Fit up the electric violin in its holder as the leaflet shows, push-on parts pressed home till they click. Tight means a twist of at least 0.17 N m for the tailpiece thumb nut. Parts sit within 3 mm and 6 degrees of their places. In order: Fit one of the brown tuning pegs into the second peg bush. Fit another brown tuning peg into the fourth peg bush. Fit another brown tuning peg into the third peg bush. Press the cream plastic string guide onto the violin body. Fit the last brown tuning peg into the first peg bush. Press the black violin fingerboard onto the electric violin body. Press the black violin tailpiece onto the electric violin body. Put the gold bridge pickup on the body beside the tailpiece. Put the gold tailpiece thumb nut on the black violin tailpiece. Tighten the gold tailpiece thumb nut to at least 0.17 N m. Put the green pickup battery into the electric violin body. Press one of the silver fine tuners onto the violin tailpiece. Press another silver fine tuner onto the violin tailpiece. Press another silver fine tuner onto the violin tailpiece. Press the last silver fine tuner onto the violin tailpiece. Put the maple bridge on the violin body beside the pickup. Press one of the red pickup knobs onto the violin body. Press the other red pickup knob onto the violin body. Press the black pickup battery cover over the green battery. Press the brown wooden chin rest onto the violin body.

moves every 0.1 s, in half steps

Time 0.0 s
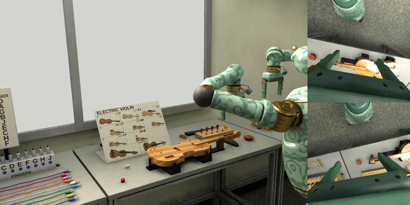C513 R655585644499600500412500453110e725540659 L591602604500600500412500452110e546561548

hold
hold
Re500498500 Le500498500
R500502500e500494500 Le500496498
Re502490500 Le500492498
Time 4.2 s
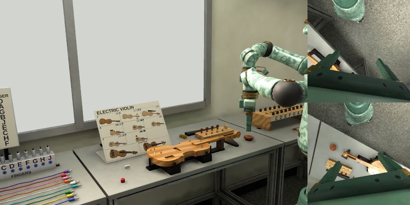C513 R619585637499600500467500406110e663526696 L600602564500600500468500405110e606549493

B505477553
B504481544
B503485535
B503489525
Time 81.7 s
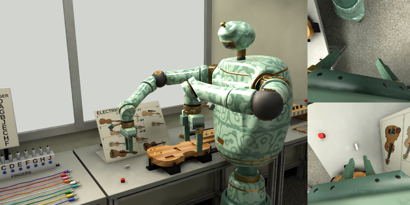C513 R459645607501600500455501589027e502561657 L529602514500600500526500403110e576550459

R484554482502494502500
R491540489
R497528495
R500516500
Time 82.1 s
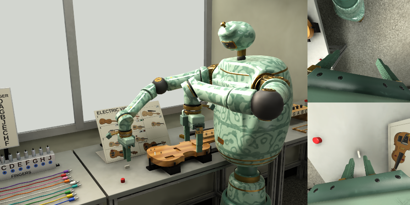C513 R456654604501600501452500588027e503568650 L529602514500600500525500403110e576550459

hold
hold
hold
hold
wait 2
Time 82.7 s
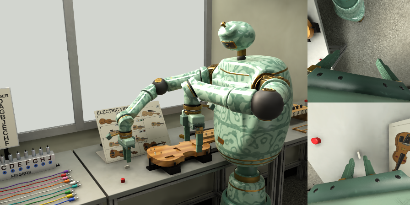C513 R456655604500600500452500588027e503568650 L529602514500600500526500403110e576550459

R498522502498500500500
R496542501496502499500
R498544500
R500532500
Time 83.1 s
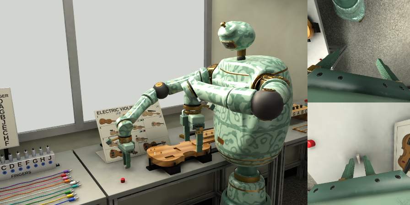C513 R456662604501600499453501588027e504574647 L529602514500600500526500403110e576550459

R502518500
R500506502500500500500
R500500500
hold
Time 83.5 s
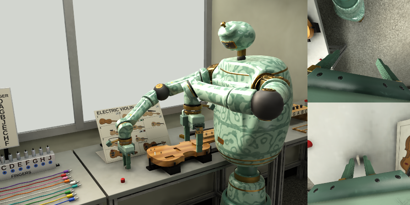C513 R456664605501600499453502588027e505575646 L529602514500600500526500403110e576550459

R502498500500500500473
hold
hold
hold
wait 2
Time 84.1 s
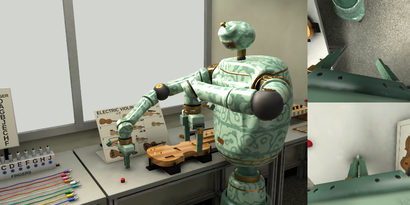C513 R456664605501600499453502588005e504575646 L529602514500600500526500403110e576550459

R500474500
R502444498500504500500
R509414495500520500500
R519398491500540500500
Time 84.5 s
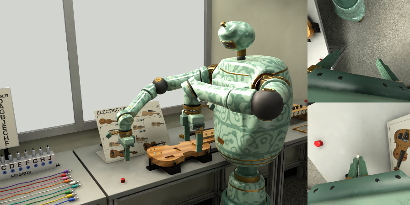C513 R457651604500600498462501593005e503568651 L529602514500600500526500403110e576550459

R530392486502556498500
R539398481502562498500
R554426473502558498500
R563458468502548498500
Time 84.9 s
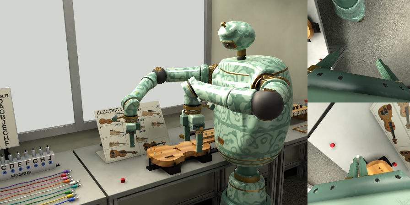C513 R466633599499600500504500600005e502554657 L529602514500600500526500403110e576550459

R561482468500534498500
R548492474500522500500
R528498486500512500500
hold
